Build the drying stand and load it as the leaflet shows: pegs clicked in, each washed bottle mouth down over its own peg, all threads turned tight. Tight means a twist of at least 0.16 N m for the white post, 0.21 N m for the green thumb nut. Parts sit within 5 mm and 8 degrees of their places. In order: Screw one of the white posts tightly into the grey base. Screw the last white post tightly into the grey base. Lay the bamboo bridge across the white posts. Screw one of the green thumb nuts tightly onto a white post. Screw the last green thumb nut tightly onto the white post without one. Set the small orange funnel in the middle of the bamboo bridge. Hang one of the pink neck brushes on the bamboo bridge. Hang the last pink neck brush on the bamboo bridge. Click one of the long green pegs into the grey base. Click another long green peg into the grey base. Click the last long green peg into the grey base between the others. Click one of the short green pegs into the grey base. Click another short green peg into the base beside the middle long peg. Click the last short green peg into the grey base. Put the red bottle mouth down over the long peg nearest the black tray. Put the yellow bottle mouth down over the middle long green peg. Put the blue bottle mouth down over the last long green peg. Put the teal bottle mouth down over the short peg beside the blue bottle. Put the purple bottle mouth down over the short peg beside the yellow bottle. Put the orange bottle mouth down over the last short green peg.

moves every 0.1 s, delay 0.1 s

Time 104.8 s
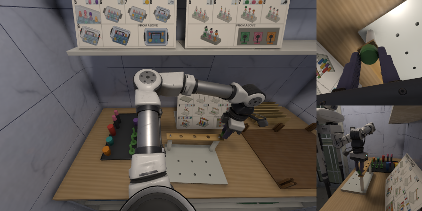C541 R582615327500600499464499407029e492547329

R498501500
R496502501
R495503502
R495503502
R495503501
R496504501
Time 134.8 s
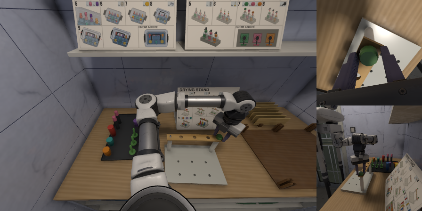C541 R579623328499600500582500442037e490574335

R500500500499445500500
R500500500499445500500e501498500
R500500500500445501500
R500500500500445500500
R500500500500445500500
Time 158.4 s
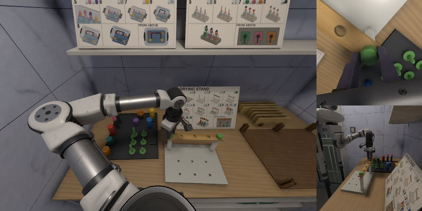C541 R517620330499600499422499437029e432559300

R500500500500551500500
R500500500500551500500
R501500500500551500500e500518505
R501500500500552500500
R501500500500552500500
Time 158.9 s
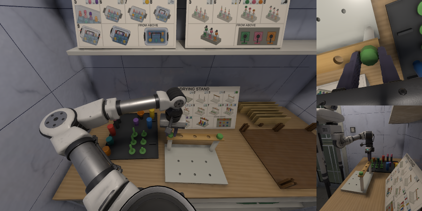C541 R517620330500600499404500528029e432568302

R501500500500551500500
R501500500500551500500
R501500500500551500500
R501500500500551500500
R501500500500552500500e500499500
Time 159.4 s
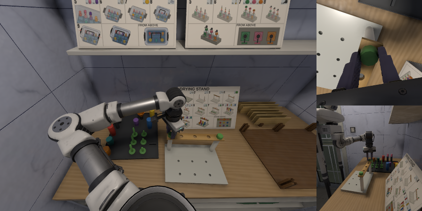C541 R517620330500600499469500595029e432574304

R501500500500552500500
R501500500500551500500
R501500500500551500500
R501500500500551500500e500492499
R501500500500552500500e499489498
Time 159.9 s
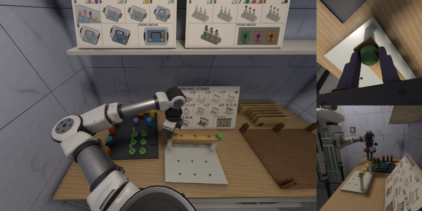C541 R517620330499600499561501579029e432574304

R501500499500552500500
R501500499500551500500
R501500499500551500500e500499500
R501500499500551500500e501490499
R501500499500549500500
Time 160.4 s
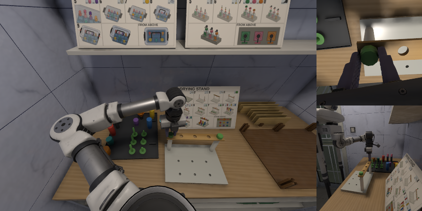C541 R517620330499600499600501495029e432573303

R501500499500537500500
R501500499500525500500
R501500499500519500500
R501500499500517500500
R501500499500516500500
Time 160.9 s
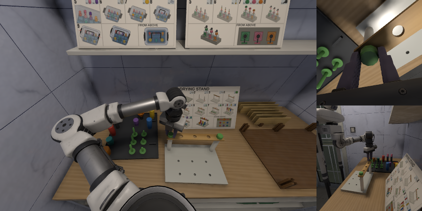C541 R517620330499600499585500447029e432575304

R501500499500519500500
R500500499500531500500
R500500499500541500500
R501500500500529500500
hold
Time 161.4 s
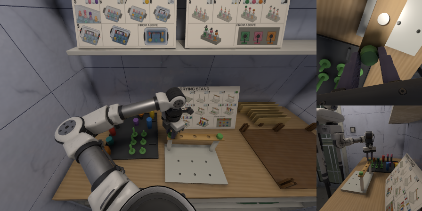C541 R517620330499600499547500412029e432579305

hold
R500500499500500500500
hold
R500500500500500500510
R500500500500500500508
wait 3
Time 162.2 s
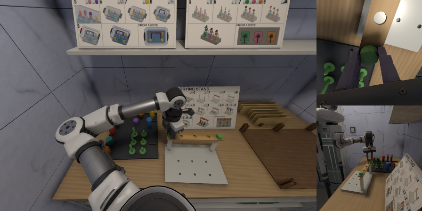C541 R517620330500600499545500411037e432579305

hold
R500500500500496500500
R500500500500477500500
R500500500500456500500
R500500500500447500500
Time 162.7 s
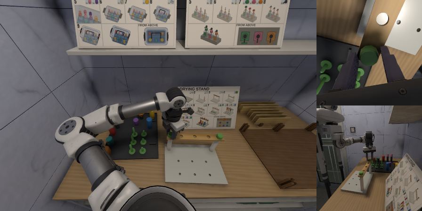C541 R517620330499600499565500424037e432576304

R500500500500445500500
R500500500500445500500
R500500500500445500500
R500500500500445500500
R500500500500445500500
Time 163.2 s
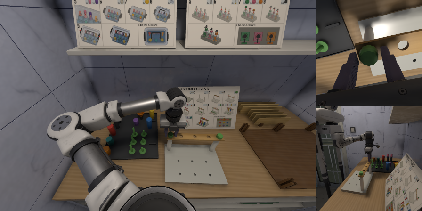C541 R517620330499600499598501518037e432569303

R500500500501445499500
R500500500501445499500
R500500500500445500500
R500500500499445500500
R500499500500445500500
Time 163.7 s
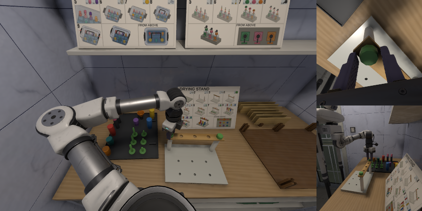C541 R517620330499600499535501594037e432560301

R500499500500445500500
R500500500500446499500
R500500500501446499500
R500500500500445500500e502489497
R500500500500445500500e500502501
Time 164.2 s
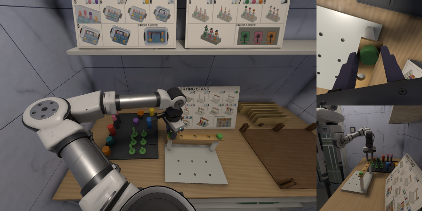C541 R517620330500600500437500578037e433552298

R500500500500445500500
R500500500500445500500e500499500
R500500500500445500500e499503501
R500500500500445500500e500500500
R500500500500445500500e498503500
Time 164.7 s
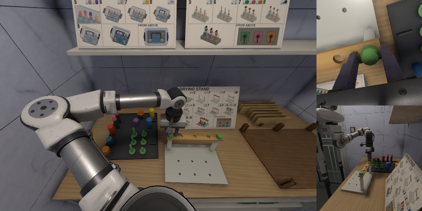C541 R517620330500600499401500485037e433552298

R500500500500445500500
R500500500500445500500e500499500
R500500500500445500500e500502501
R500500500500446500500
R500500500500449500482e504485496
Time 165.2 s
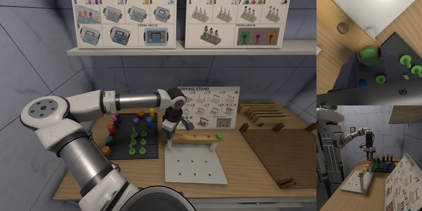C541 R517620330500600499463499407037e433551298

R500500500500468500500
R500500500500489500500
R500500500
hold
hold
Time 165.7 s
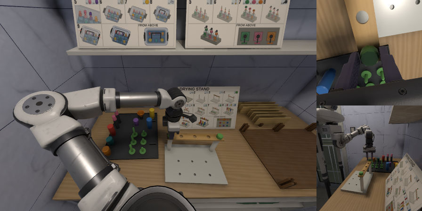C541 R517620330500600499501499400029e434548297

hold
hold
R500500500500521500500
R500500500500543500500
R500500500500551500500e497520506
R500500500500551500500
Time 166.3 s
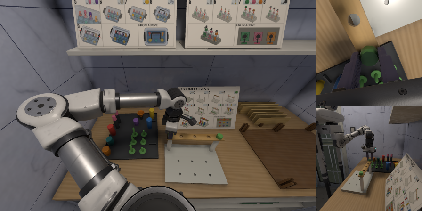C541 R517620330500600499461499408028e433553299

R500500500500551500500
R500500500500551500500
R500500500500551500500e497518504
R500500500500551500500
R501500500500551500500
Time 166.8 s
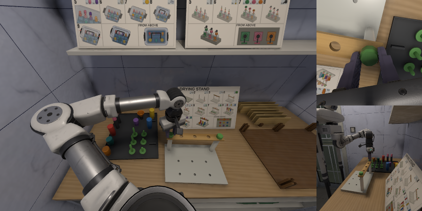C541 R517620330500600499402500480028e431563301

R501500500500551500500
R501500500500552500500
R501500500500552500500e500515504
R501500500500551500500
R501500500500551500500
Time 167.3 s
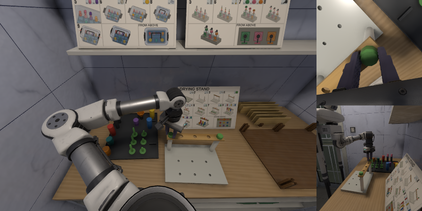C541 R517620330499600499428500570028e432570303

R501500500500551500500
R501500500500551500500e500515503
R501500500500551500500e500509502
R502500500500552500500e500495500
R502500500500552500500
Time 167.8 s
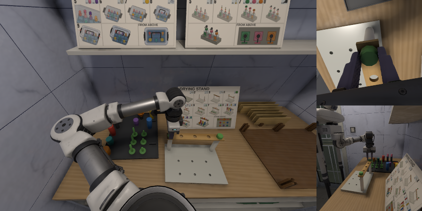C541 R516620330499600499516501599028e432574304

R501500500500551500500
R501500499500551499500e500505500
R501500499500551500500e499491498
R501500499500552500500
R501500499500552500500
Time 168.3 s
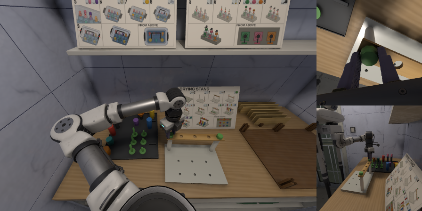C541 R517620330499600500591501542028e432574304

R501500499500551500500
R501500499499551500500e500491499
R501500499499551500500
R501500499500551500500
R500500499500552500500
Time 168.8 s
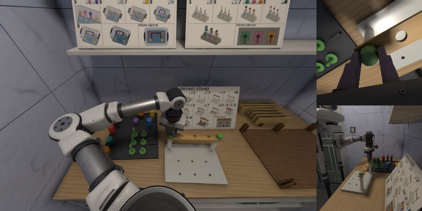C541 R517621331499600500586500449028e432575304

R500500499500548500500
R500500499500530500500
hold
hold
hold
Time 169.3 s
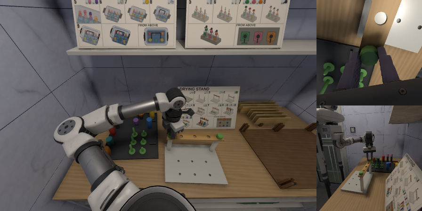C541 R517621330500600500546500411028e432578304

R500500500500500500510
R500500500500500500509
hold
hold
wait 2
R500500500500487500500
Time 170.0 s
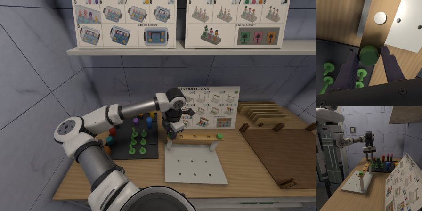C541 R517621330500600500546500411037e432578304

R500500500500465500500
R500500500500451500500
R500500500500446500500
R500500500500445500500
R500500500500445500500
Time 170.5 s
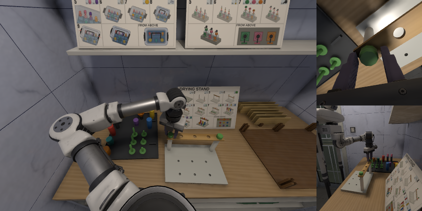C541 R517621330499600500597501477037e432572303

R500500500500445499500
R500500500500445499500
R500500500500445500500
R500500500500445500500
R500500500500445500500e500481495
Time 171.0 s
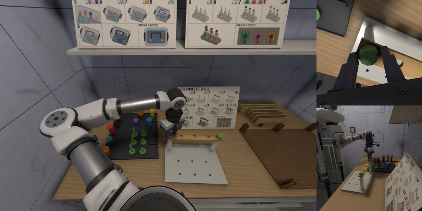C541 R517621330499600499569501572037e432564302

R500500500500445499500
R500500500500446499500
R500500500500446500500
R500500500500445500500
R500500500500445500500
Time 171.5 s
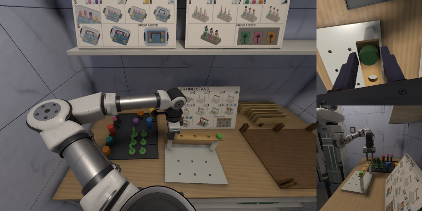C541 R517621330499600499473501596037e433554299

R500500499500445500500e500498499
R500499500501445500500
R500500500501445500500e499499499
R500500500500445500500e499504501
R500500500500445499500e501500500
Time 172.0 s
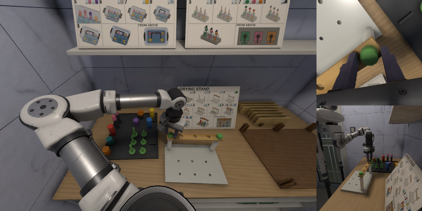C541 R517621330499600500403499525037e433552299

R500500500500445500500e499503501
R500500500500446500500
R500500500500446500500e500498499
R500500500500445500500e499504501
R500500500500445500500
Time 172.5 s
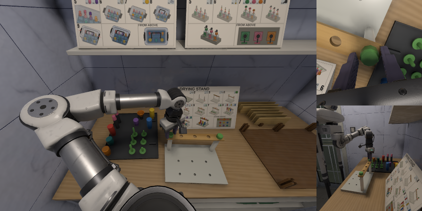C541 R517620330499600499429499430037e433552299

R500500500500445500500
R500500500500445500500e502489497
R500500500500457500482e497506501
R500500500500479500500
R500500500
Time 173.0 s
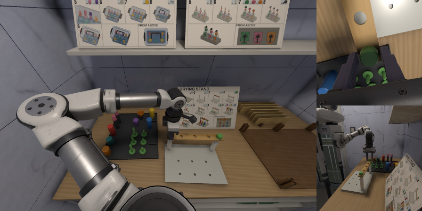C541 R517621330500600499502499400037e434550298

hold
hold
hold
hold
hold
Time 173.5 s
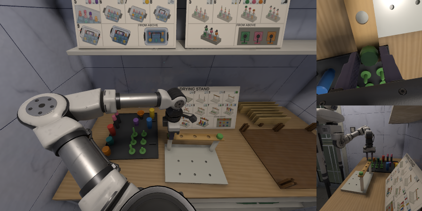C541 R517621330499600499501499400029e434550298

hold
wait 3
R500500500500522500500
R500500500500543500500
R500500500500551500500e496520505
R500500500500551500500
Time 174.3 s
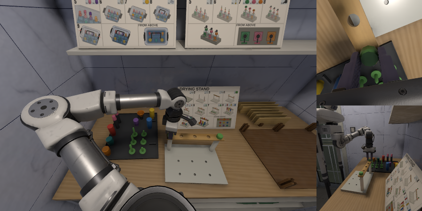C541 R517621330499600499461499408028e433555299

R500500500500551500500
R500500500500551500500
R500500500500551500500
R500500500500552500500e498518504
R501500500500552500500
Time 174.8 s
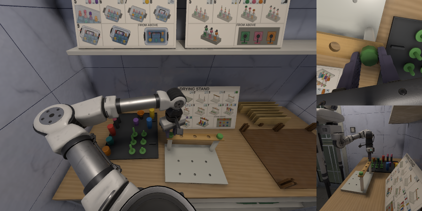C541 R517621330499600499402499480028e431564301

R501500500500551500500
R501500501500551500500
R501500501500551500500
R501500500500551500500e500514503
R501500500500552500500
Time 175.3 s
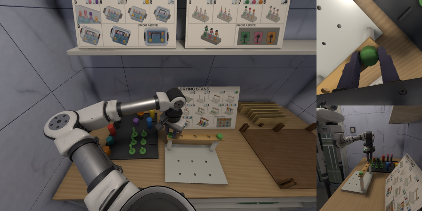C541 R517621330499600499428500570028e431572303

R501500500500552500500
R501500500500551500500
R501500500500551500500e501495500
R502500500500551500500
R502500500500551500500
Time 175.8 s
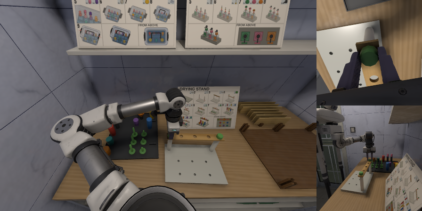C541 R517621330499600499517501599028e432574303

R501500500500552500500
R501500499500552500500e500494499
R501500499500551500500e499490498
R501500499500551500500
R501500499500552500500
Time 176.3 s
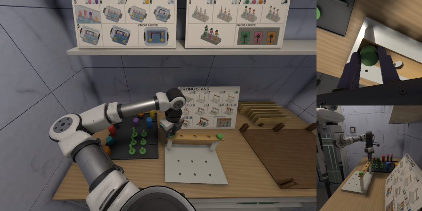C541 R516621331500600500591501542028e432575304

R501500499500552500500e500499500
R501500499500551500500e501490499
R501500499500551500500
R501500499500552500500
R500500499500552500500
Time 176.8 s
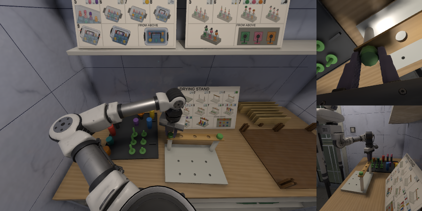C541 R517621330500600499586500449028e432575304

R500500499500548500500
R500500499500530500500
hold
hold
hold
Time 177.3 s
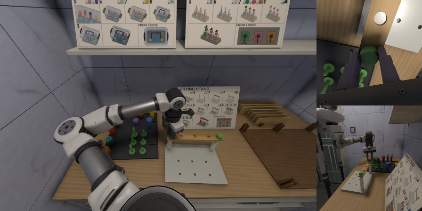C541 R517621330500600499545500411028e432578304

R500500500500500500510
R500500500500500500509
hold
hold
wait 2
R500500500500487500500
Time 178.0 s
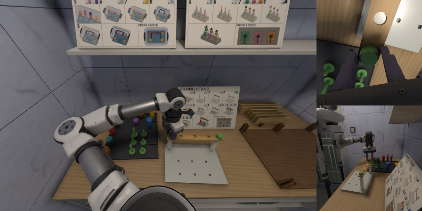C541 R517621330500600499545499411037e432578304

R500500500500465500500
R500500500500450500500
R500500499500445500500
R500500499500444500500
R500500500500444500500
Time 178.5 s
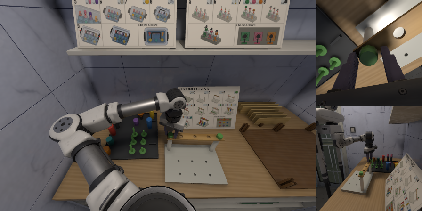C541 R517621330499600500597501477037e432572303

R500500501500444500500
R500500500500444499500
R500500500500444499500
R500500500500444500500
R500500500500444500500
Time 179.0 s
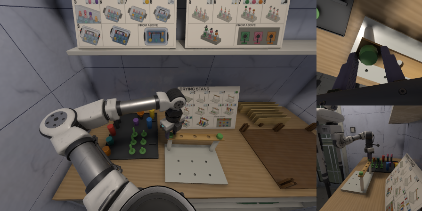C541 R517621330499600500568501574037e432564302

R500500500500445500500
R500500500500445499500
R500500500500444499500
R500500500500457500481
R500500500500479500500
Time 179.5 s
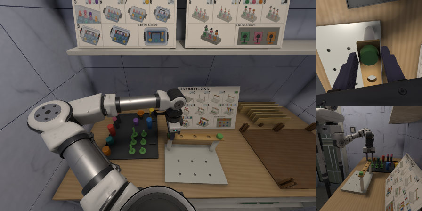C541 R517621330500600499477501597037e433556299

hold
hold
hold
hold
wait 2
R500500500500519500500
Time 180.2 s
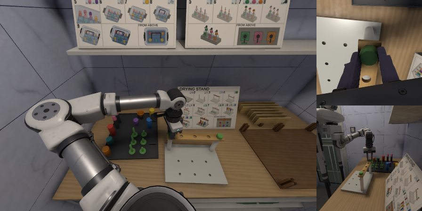C541 R517621330500600499472500596028e432555299

R500500500500538500500
R500500500500544500500
R500500500500544500500
R500500500500545500500
R500500500500545500500
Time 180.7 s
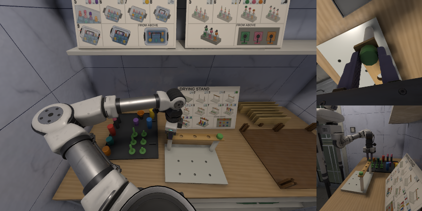C541 R517621330500600499540501592028e432562301

R500500500500545500500
R500500500500543500500
R500500500500534500500
R500500500500524500500
R500500500500520500500
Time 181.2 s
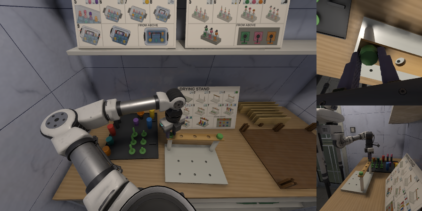C541 R517621330500600499591501540028e431568302

R501500500500519500500
R501500500500519500500
R501500500500519500500
R500500500500520500500
R501500500500519500500
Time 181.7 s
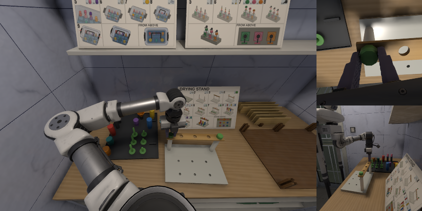C541 R517621330500600499600500505028e431570303

R501500500500514500500
R500500500500493500500
hold
hold
hold
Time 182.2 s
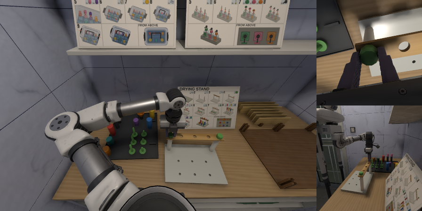C541 R517621330500600499600500500028e431570303

hold
R500500500500505500500
R500500500500510500500
R500500500500512500500
R500500500500512500500
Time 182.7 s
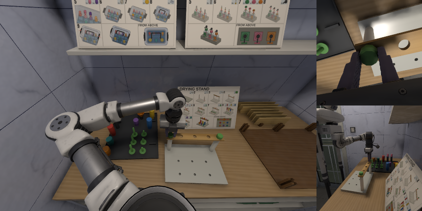C541 R517621330500600499599500489028e431571303

R500500500500508500500
hold
hold
R500500500500501500515
hold
hold
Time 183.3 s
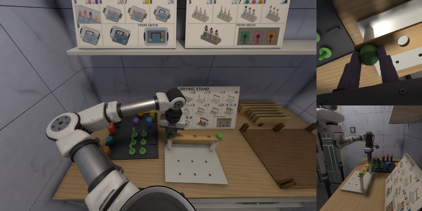C541 R517621330499600499599500483036e431572303

hold
hold
hold
R499490501
R497481505500499500504
R487482517500496500500
